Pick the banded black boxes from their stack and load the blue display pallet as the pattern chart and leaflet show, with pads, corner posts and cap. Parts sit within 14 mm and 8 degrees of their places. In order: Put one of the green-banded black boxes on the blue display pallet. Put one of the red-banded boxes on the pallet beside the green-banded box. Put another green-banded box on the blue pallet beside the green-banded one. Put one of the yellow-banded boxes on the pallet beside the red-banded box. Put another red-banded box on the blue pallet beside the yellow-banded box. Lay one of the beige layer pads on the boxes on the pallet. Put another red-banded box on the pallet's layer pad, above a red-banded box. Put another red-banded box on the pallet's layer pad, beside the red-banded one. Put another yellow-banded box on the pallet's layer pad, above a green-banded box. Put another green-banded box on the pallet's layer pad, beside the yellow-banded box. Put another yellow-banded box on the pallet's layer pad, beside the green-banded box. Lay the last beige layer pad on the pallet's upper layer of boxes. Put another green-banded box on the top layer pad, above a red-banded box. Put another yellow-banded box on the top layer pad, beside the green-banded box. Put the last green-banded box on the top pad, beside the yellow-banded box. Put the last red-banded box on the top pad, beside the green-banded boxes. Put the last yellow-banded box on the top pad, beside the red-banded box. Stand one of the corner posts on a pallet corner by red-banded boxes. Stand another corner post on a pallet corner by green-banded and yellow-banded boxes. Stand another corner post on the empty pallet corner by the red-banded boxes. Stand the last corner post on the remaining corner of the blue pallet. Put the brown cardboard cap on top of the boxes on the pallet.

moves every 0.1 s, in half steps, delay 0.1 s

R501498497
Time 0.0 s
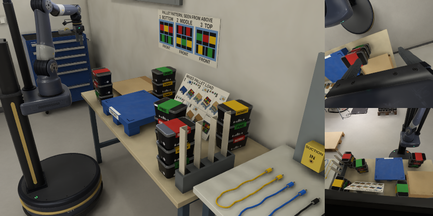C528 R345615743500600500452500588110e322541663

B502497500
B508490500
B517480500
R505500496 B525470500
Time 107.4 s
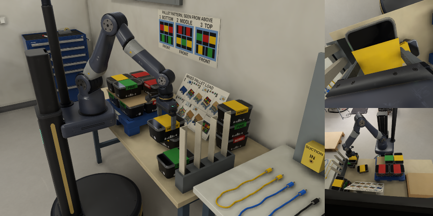C528 R500668529500600499447501585109e443553558

R442470608
R442470610
R445470607
R444468610
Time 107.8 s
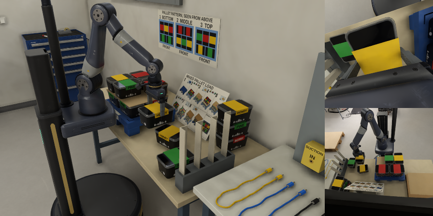C528 R487662552500600499446501584109e429544570

R444468610501498502500
R445472607
R444474608502498499500
R444476608
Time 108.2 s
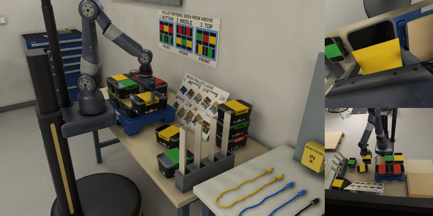C528 R475656576500600499446501584109e413540579

R444478608
R452482595
R459484584
R471488561
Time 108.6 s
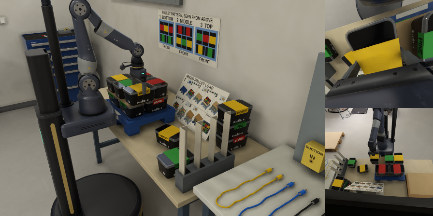C528 R463652598501600499445501584109e401539580

R480490542
R490492522
R498494507
hold
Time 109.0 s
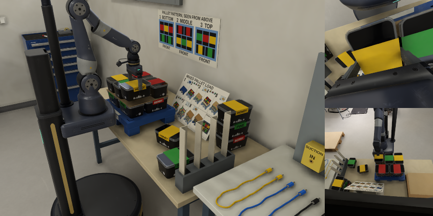C528 R458651608500600499445501584109e399539579

hold
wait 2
R502496499
hold
R501496497
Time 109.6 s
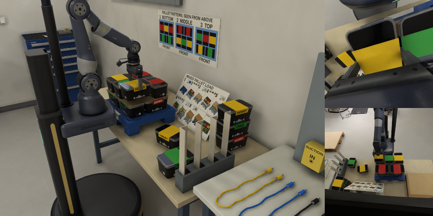C528 R458651608500600500445500584109e400539579

hold
hold
R501510504500498500500
R504524507
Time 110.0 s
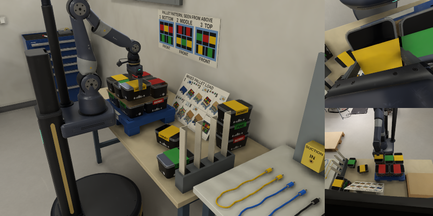C528 R458652608500600500445500584109e400539579

R505528509
R503528510
R502522508
R502514506
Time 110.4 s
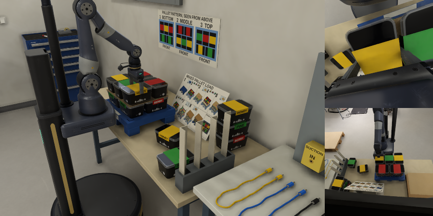C528 R459659610500600500444501583109e406539582

R501506502
hold
hold
R498506501500500500510
hold
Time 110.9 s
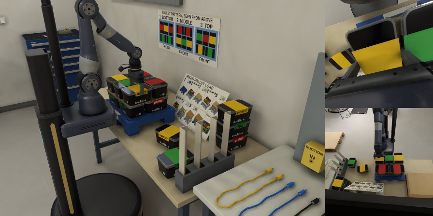C528 R459660611500600500444500583109e408539584

R499498498503500501500
R499484498508500506500
R499476498511500509500
R500478500513500508500
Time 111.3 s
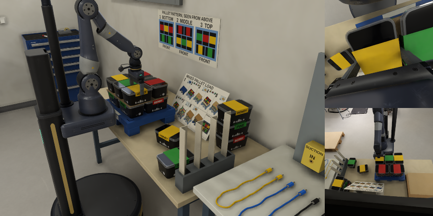C528 R459659611498600502444497583110e408539583

R499484503513500507500
R495492506
R495494506
R499490503
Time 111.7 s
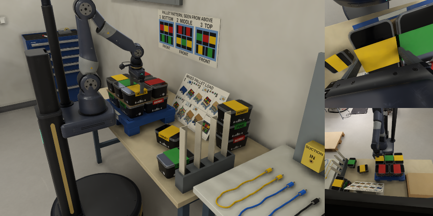C528 R459656611494599510445488583110e406539582

R500482500
R499474498
R499466498
R500456500
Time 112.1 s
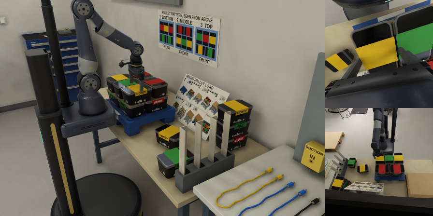C528 R459653612494599510445488583110e403539581

R499460517495490497460
R498474547484472490460
R493486580478460484460
R489488604481454479460
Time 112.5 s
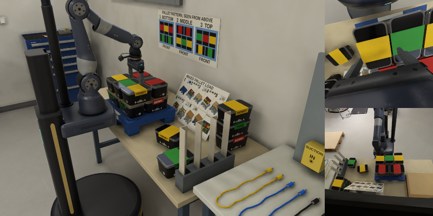C528 R459645614495600507440492580103e399539579

R484488616487456477460
R479488622490458476460
R476490625492462475460
R472494624497466476468
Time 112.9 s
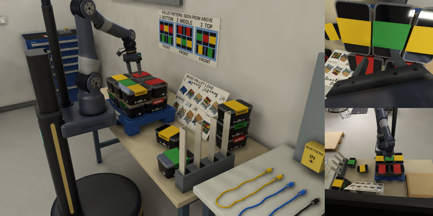C528 R455642640514599493416516552063e405539586

R467498621499468475500
R461504623498468473500
R456514621498468473500
R454528615498470473500
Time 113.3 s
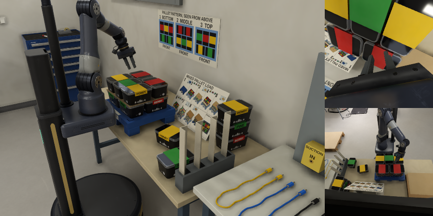C528 R448641667535594496411534529031e407542601

R452542607497470471500
R453554598495470472500
R453564592494472473500
R452574588493472471500
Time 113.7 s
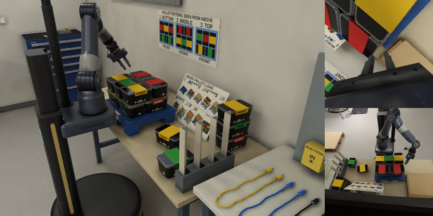C528 R438648688551586502415551511031e402549621

R452580582495472470500
R451586578497470471500
R450586574500470473500
R445588574502470472500
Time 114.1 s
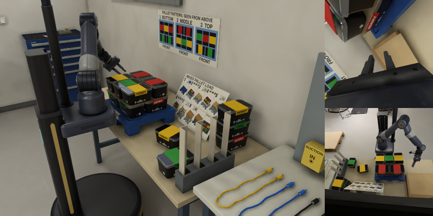C528 R428664707568573510428568491031e393565642

R444586570505472475500
R444588570505470477500
R445584565508472479500
R450572555510476484500
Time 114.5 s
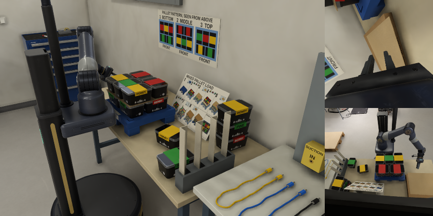C528 R415683724576558527446581478031e381586657

R459560544509478489500
R472544532508484491500
R485526519505490494500
R496510508
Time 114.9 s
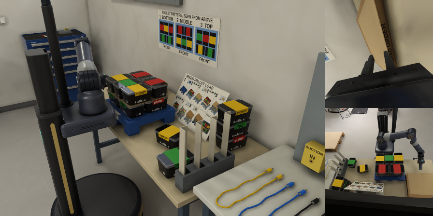C528 R404698736576546545461589475031e374602662

hold
hold
hold
hold
hold
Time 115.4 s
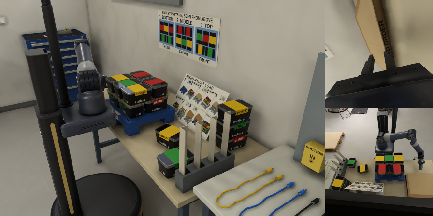C528 R403700737576546546462589475031e374604663

R501498497
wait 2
R507522521
R514544544
R526548542
R534534527
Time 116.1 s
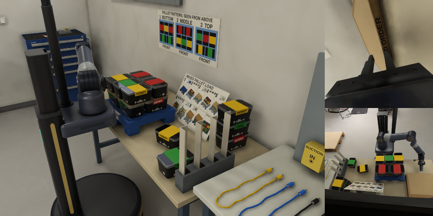C528 R404703740576546546462589475031e375611665

R530522516
R523514512503498501490
R513506507
R507502502500500500500
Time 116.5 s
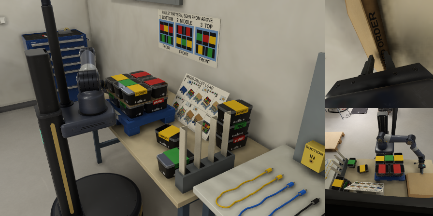C528 R410711747576546547461589475031e379618667

hold
R499498498500500500479
R499498498
hold
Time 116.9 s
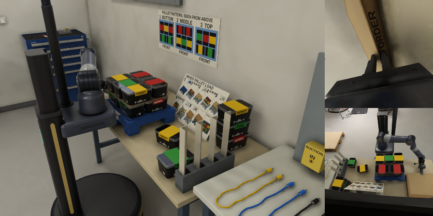C528 R411711747576545547462589476013e379618667

hold
R499500498
R499486498
R501470497
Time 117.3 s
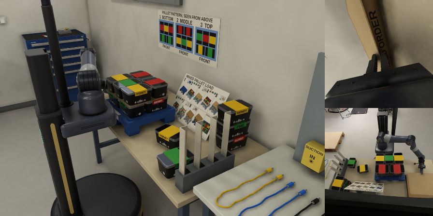C528 R411711747576544547463590476012e379619667

R504450499
R507434502
R512420505
R517416507
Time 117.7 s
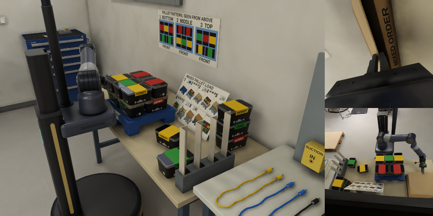C528 R412700747576544547463590476008e380610666

R524416511
R527416513
R521426500
R512432486
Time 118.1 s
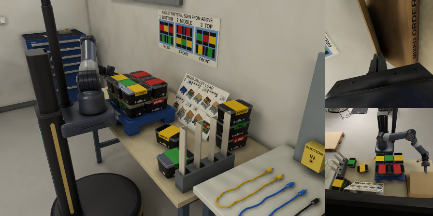C528 R416682750576545547463589476002e383597663

R509420470
R513410460
R516402451
R518400442500500500500
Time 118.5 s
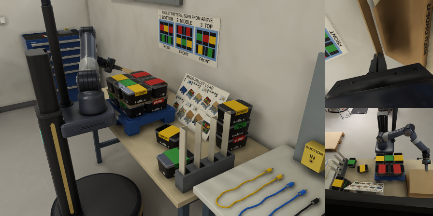C528 R419666745575546547461589475002e386582655

R518406431
R518414425499500498500
R519420419
R519428412500500500500
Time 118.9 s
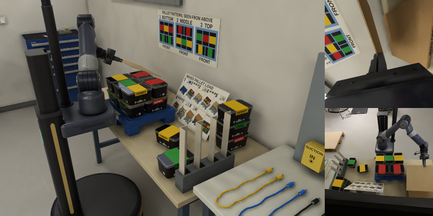C528 R423645731575546548461589475002e390562640

R520438404
R518444398
R516452398499500498500
R516456397
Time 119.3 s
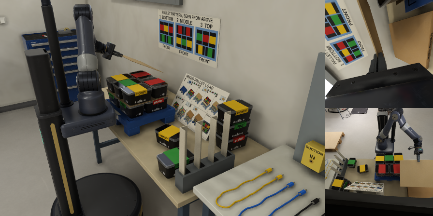C528 R427631711574546548461589475002e393548619

R515460395500500500500
R515462395
R516468403500500500500
R512474417
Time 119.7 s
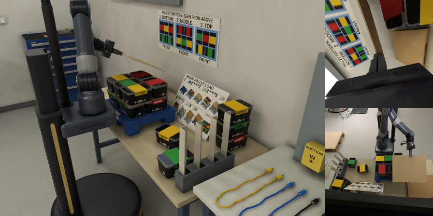C528 R430623688574546549462589474002e397540596

R509482436
R506488458
R504494480
hold
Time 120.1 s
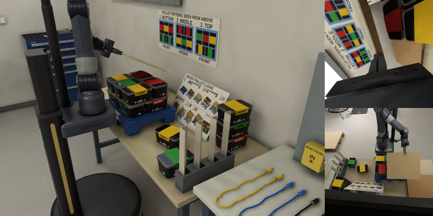C528 R432618674574546549462589474002e400539580

R502498499
R502498499501498497500
hold
R501500497500500500500
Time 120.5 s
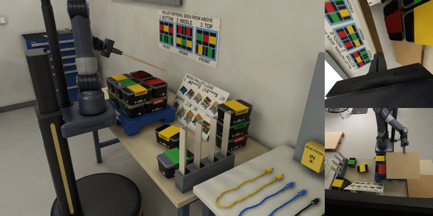C528 R432618674574546549462589474002e400539579

hold
hold
B500499500
B497493500
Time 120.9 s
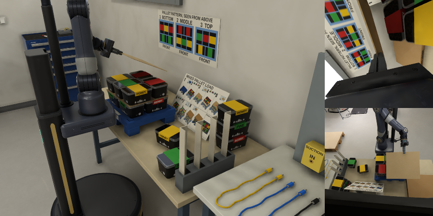C528 R432618674574546549462589474002e400539579

B491480500
R500496494 B485467500
B480456500
B478451500
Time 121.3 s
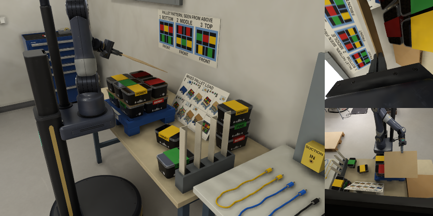C528 R433619668574546549462589474002e401539570

B477449500
B478450500
B482457500
B486468500
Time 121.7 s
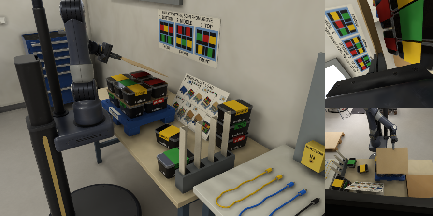C528 R435618641574546549462589474002e403539547

B491481500
hold
hold
hold
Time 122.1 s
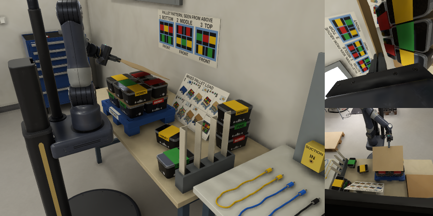C528 R435618630574546549462589474002e403539536

hold
hold
hold
R501502497
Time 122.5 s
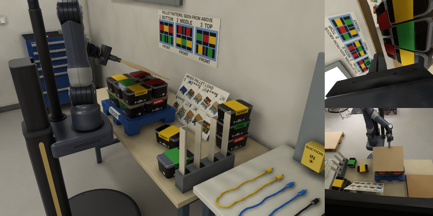C528 R435618631574546549462589474002e403539537

R501524497
R499548498
R492562494
R481568487
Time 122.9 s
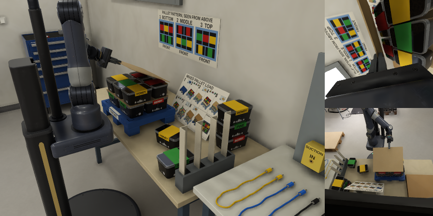C528 R435622631574546549462589474002e403539541

R479572486
R483572486
R488568489
R491566492
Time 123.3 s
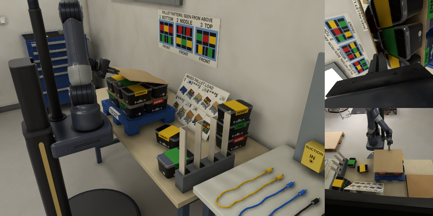C528 R431638628575543550464590475005e399541555

R494554495
R497544497
R501524497
R501510497
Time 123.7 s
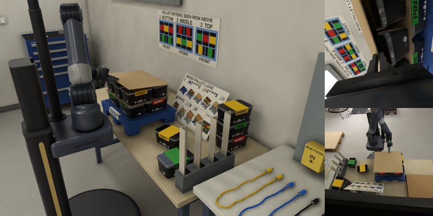C528 R430649627575544549464590475009e394545568

hold
hold
R497500505
R492500513
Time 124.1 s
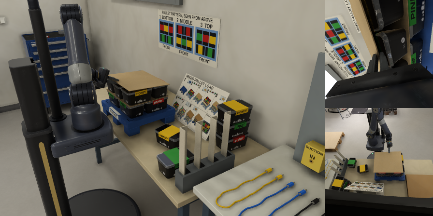C528 R430650627575544549464590475009e394545569

R488502516499498504500
R490502514
R494500508
hold
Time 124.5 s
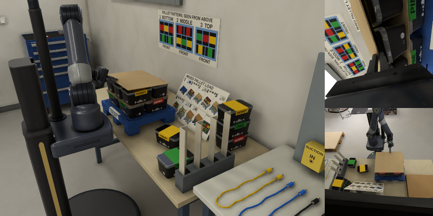C528 R428650630575544549464590475009e393546571

hold
R504496501499498503517
R504490501
R493492492
